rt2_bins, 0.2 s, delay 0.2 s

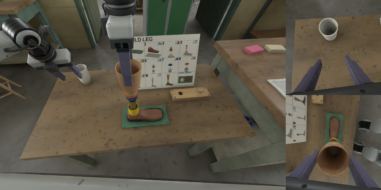R 430 59 322, 0 0 -100, -100 -7 0, 81. L 547 362 179, 34 8 -94, 23 -97 0, 67. Base. Head 2 53. Camera 144 3 577, 61 2 -79, 4 -100 0

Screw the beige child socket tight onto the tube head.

0 128 128 128 128 128 128 112 128 128 128 128 128 128 122 128 128 128 128 128
